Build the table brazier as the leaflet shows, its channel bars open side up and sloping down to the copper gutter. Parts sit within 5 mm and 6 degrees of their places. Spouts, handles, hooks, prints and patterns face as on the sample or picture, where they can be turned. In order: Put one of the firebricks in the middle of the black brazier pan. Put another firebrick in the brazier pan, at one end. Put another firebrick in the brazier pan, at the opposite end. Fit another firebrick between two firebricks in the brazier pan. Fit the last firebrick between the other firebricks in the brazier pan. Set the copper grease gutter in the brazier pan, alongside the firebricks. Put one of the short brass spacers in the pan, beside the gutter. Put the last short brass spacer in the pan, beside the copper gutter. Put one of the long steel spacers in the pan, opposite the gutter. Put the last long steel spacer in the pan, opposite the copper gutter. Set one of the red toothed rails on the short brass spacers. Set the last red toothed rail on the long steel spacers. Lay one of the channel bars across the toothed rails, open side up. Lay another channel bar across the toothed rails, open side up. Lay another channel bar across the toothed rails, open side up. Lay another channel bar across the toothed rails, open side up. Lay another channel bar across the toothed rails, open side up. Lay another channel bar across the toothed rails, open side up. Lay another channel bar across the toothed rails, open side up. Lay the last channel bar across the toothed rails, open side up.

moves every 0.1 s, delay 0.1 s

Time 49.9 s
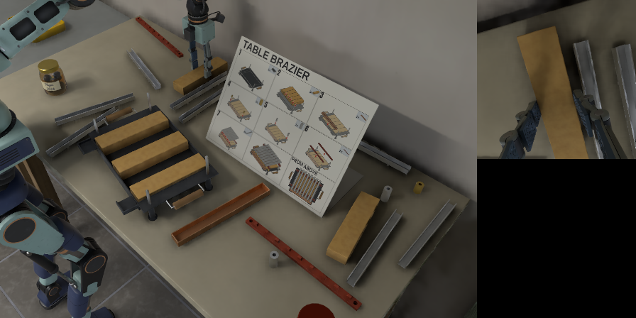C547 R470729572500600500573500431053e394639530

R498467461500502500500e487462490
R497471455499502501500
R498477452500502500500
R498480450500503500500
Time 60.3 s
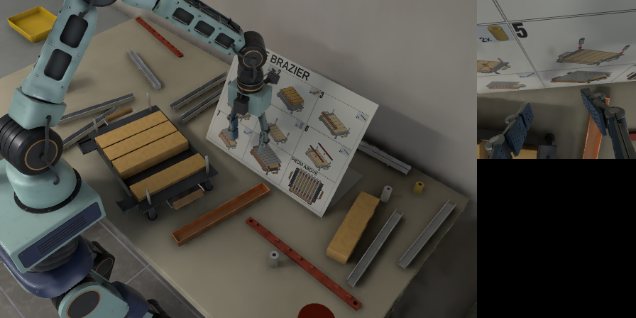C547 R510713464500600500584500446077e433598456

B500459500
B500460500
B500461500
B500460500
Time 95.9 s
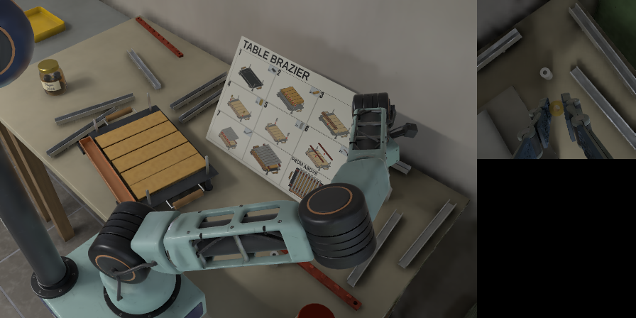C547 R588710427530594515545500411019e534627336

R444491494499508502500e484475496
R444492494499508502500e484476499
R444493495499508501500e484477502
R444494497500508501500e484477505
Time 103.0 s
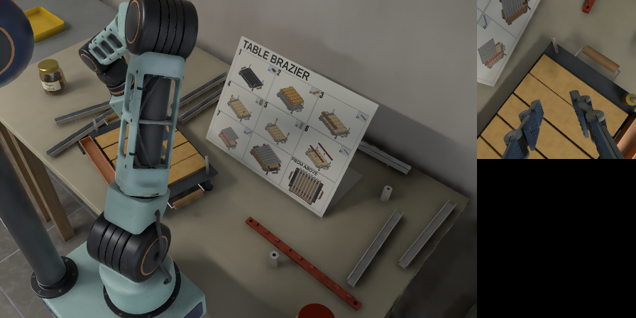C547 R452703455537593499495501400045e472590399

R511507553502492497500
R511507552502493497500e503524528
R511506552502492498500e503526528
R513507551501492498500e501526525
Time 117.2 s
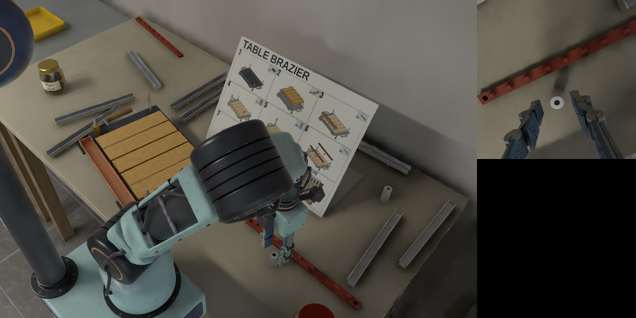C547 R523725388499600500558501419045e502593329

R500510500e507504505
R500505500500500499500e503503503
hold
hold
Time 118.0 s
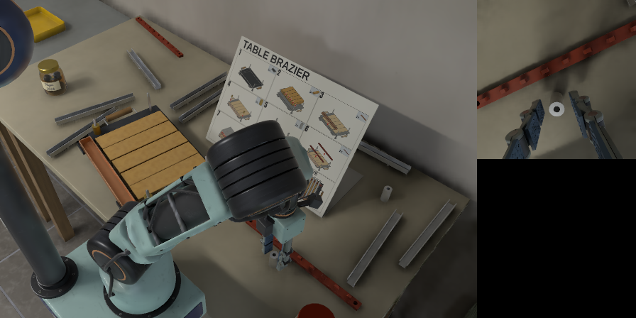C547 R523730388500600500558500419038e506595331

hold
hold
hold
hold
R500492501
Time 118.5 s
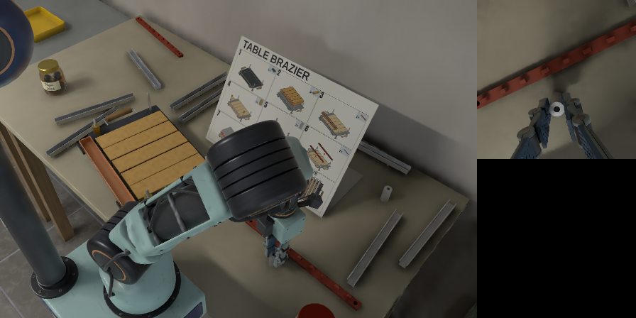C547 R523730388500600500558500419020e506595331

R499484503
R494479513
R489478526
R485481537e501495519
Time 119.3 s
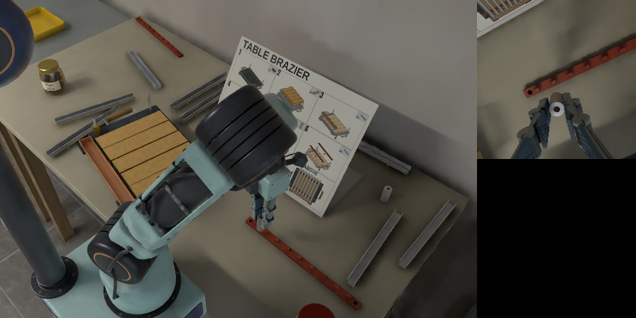C547 R515717409500600500558499419020e503591343

R481491547e508505534
R479490547e506506535
R478491546e504506534
R477491545e503507535
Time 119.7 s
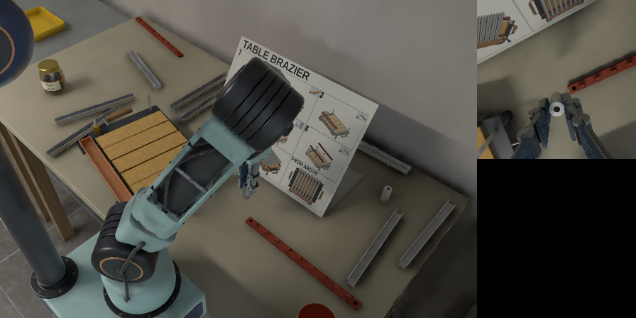C547 R506713430500600499558500419020e507592358

R476490546e501508536
R474490545500500500500e499508537
R472490543e497509536
R470490543e494509536
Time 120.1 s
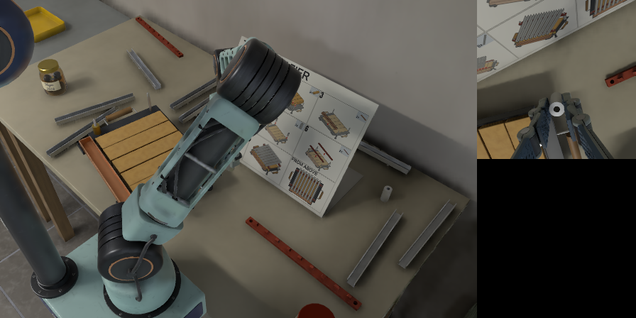C547 R496709450500600499558499418020e507596375

R469490542e492510535
R468490540e490510535
R467491539e488511534
R465490538e485512534
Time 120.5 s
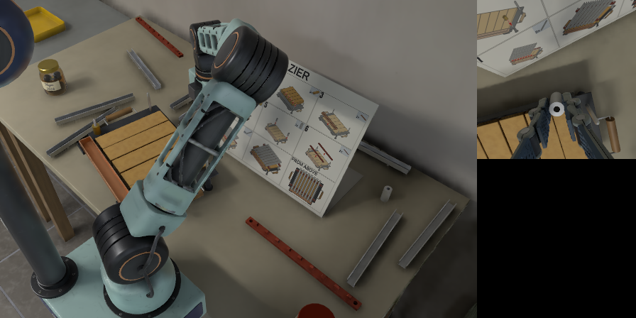C547 R482704468500600499558499418020e504601391

R465490537e483512533
R463490536e480512533
R461491536e477513533
R461491535e475515532
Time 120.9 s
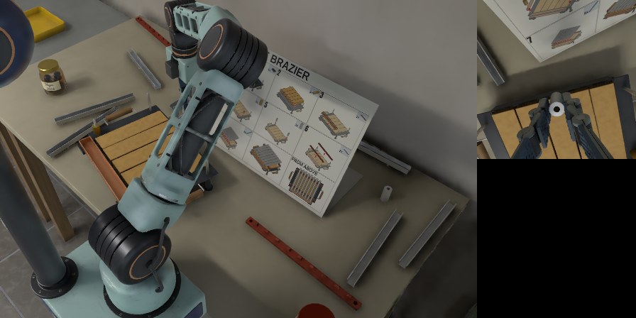C547 R467700485500600499558499418020e497606407

R461490535e472517532
R462491534e469518530
R462491534e466519529
R463492533e464521528
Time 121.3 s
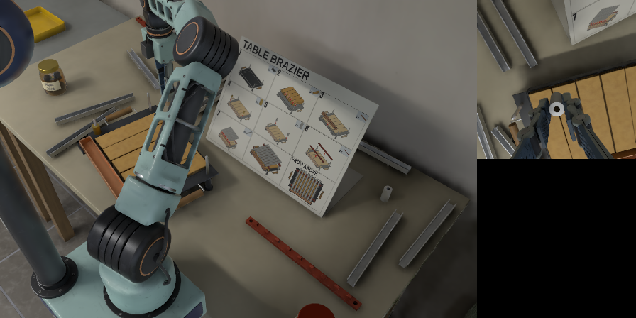C547 R450696500500600499558499418020e484614421

R467496529e465521523
R477502520e474517516
R487506512e486512509
R495504506
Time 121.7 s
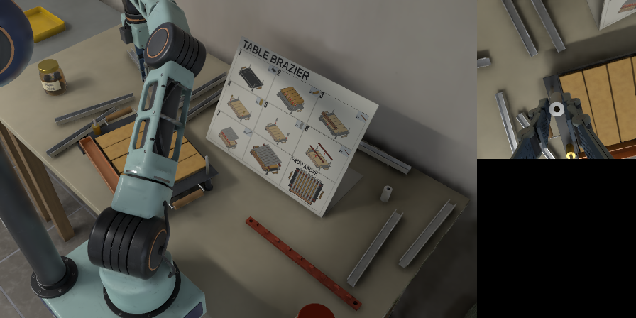C547 R436695512500600499558499418020e470623432

R499501502
hold
hold
R500500500
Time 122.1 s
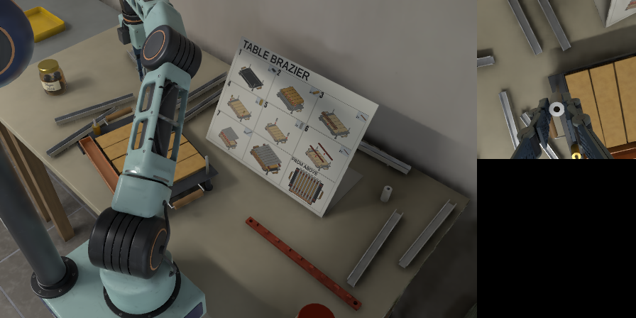C547 R435696514500600499558500418020e468625433

R500502500
R500503499
R500504499
R501504499501500500500
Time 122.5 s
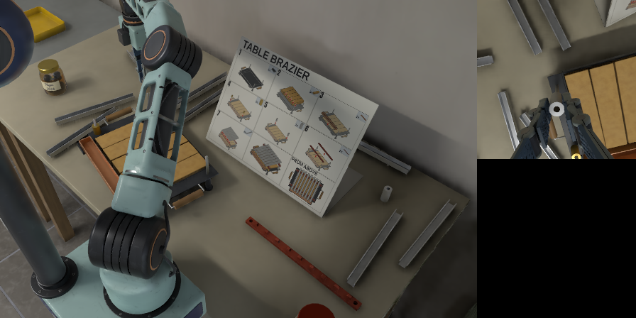C547 R435697514500600499558500418020e469625433

R501504499
R501504500
R500504500
R500505500
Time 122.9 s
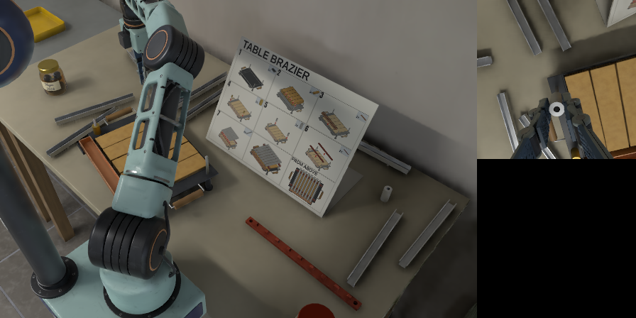C547 R435699513500600500558500418020e470625432

R500504500
R500504500
hold
hold
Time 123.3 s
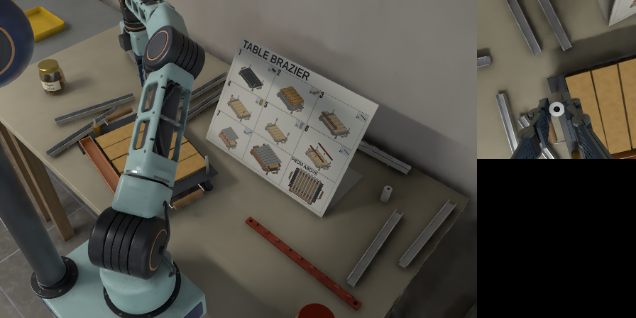C547 R435701513500600500558500418020e470625433

hold
R500506500
R500513500
R500519500
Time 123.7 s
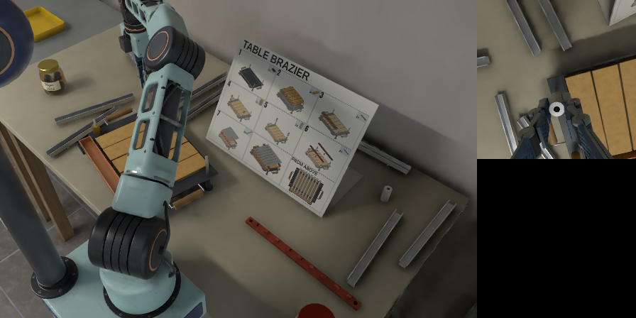C547 R435702513500600500558500418020e470625433

R500522500
R500523500
R500521500
R500515500
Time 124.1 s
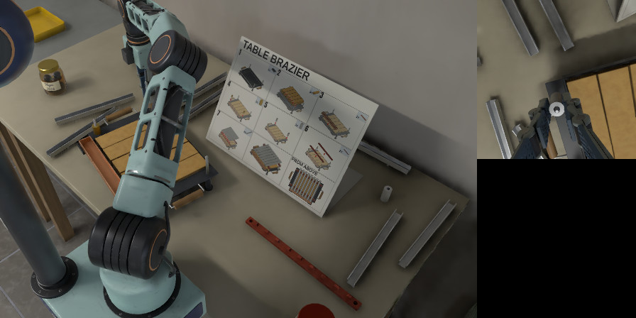C547 R435711513500600500558500418020e471628434

R500510499
hold
R500500500
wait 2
R499500500500500500511
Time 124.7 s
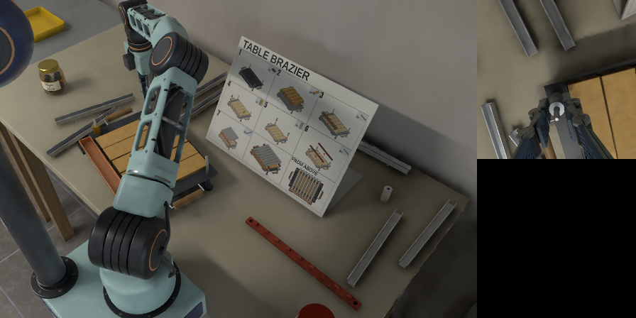C547 R435716513500600500558500418020e471630435

Re502503501
R500500500
hold
hold
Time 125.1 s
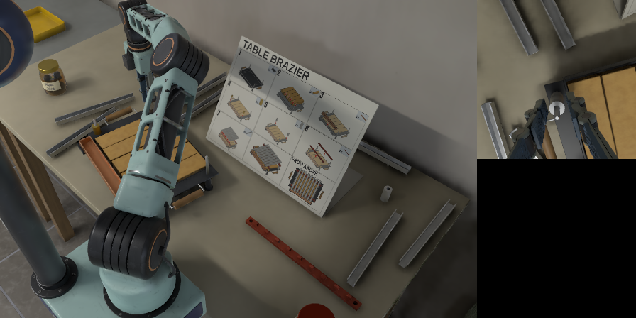C547 R435716513500600500558500418031e472630435

hold
R500493500
R500486500
R500480500
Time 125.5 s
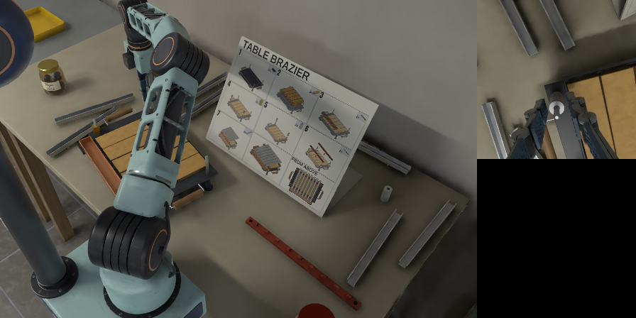C547 R435715513500600500558500418031e472630435

R501478499
R504474496
R510472490500499500514
R521477479e523477482
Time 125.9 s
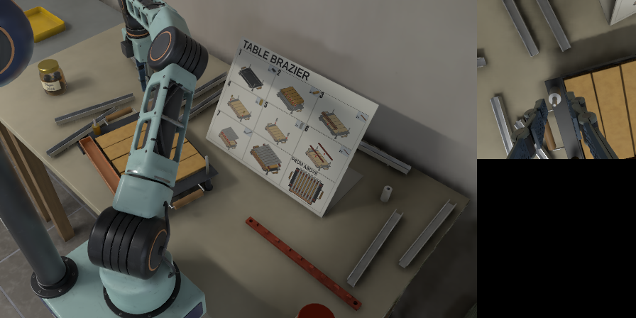C547 R436705513500600500558501418031e471626433

R531484468499500500500e533473473
R536492463e535472468
R537498461e533474466
R538502461e531477464
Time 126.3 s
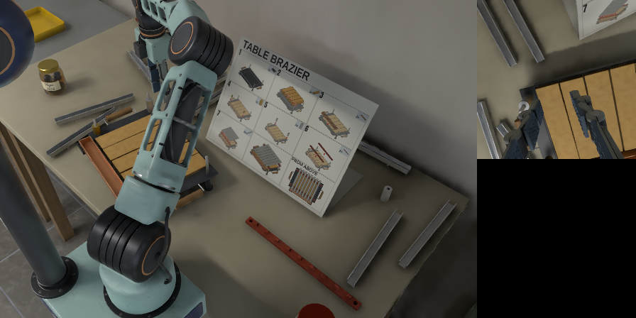C547 R449697498500600501558501419045e484614421

R538503461e527480464
R537503462e523482464
R537503462e520483463
R538504460e518484462
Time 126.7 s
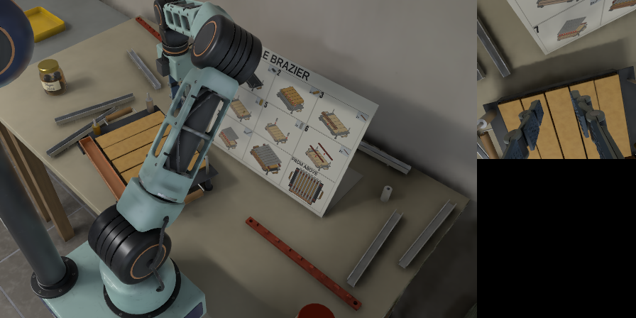C547 R464698483500600501558501419045e496604405

R538503461e516486461
R538503462e513487462
R537503462e510488462
R537504461e508490462
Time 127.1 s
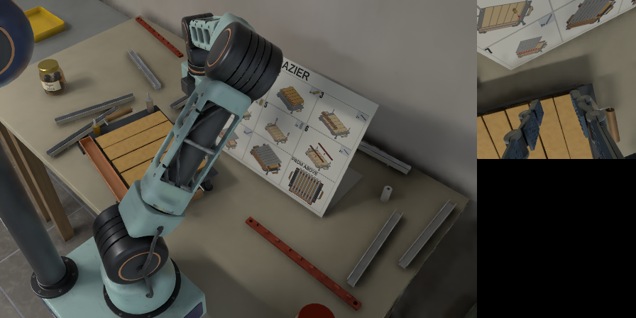C547 R482700464500600501558501419045e502597387

R538504461e507492462
R539503462e505493463
R539503463e504495464
R539504464e504497466
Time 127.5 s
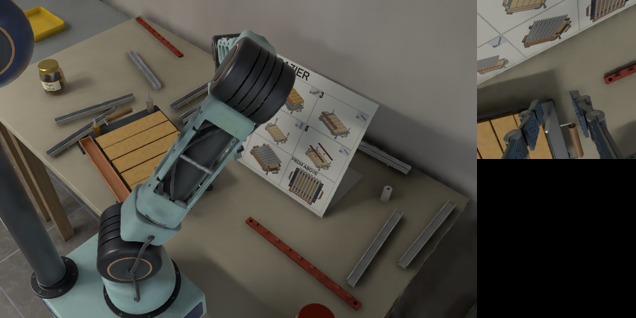C547 R499702447500600501558501419045e505593370

R540504464e505499468
R541504466e505501470
R542505467e506503472
R544505469e507506474
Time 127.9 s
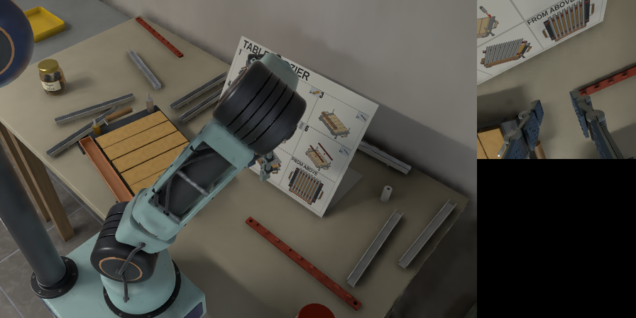C547 R516703431500600500559500419045e507593355

R545505471e509508477
R546506474e511510481
R548506476e513512484
R550506481e515515488
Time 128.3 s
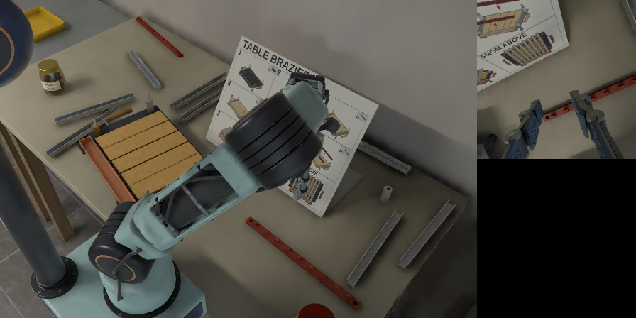C547 R533705420500600500558500419045e511596345

R551506486e518518493
R551507493
R552508501
R549508511
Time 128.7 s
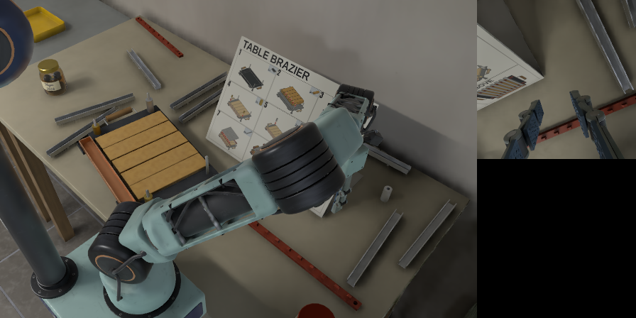C547 R558709413499600500558500419045e519605341

R545507519e524528521
R544507526e524530527
R544508530e521531534
R544508533e518534539
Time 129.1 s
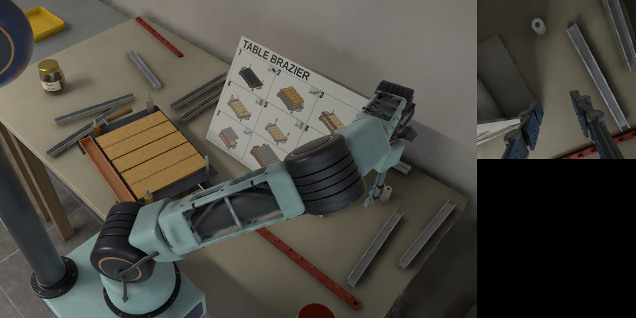C547 R577712420499600500558500419045e531617350

R543508533
R540510531
R536512528
R523513519
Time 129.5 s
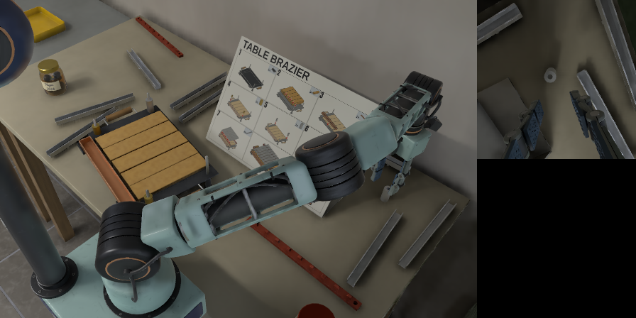C547 R597716434499600499558500419045e537634369

R512512511
R505507506
R502503503
hold
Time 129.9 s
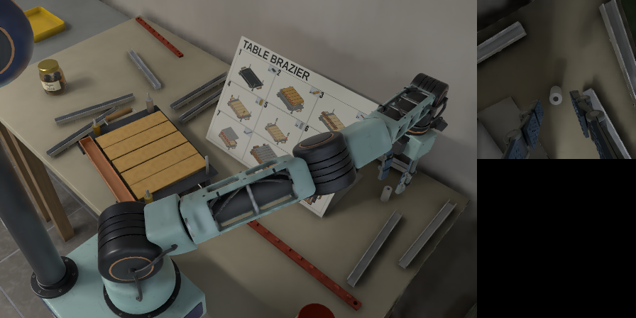C547 R602721438499600499558500419045e538643379

hold
hold
hold
R500505500
R499512501
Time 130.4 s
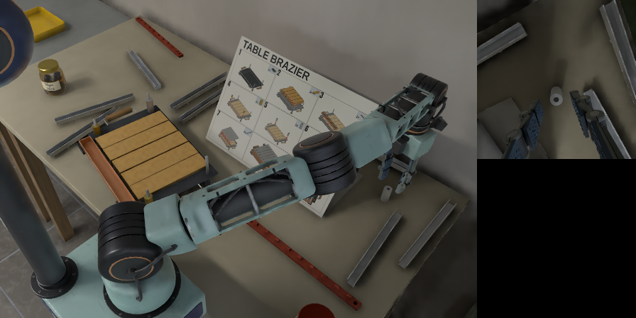C547 R602721438500600500558500419045e538643379

R499517501
R499518500
R500515500
R500511500
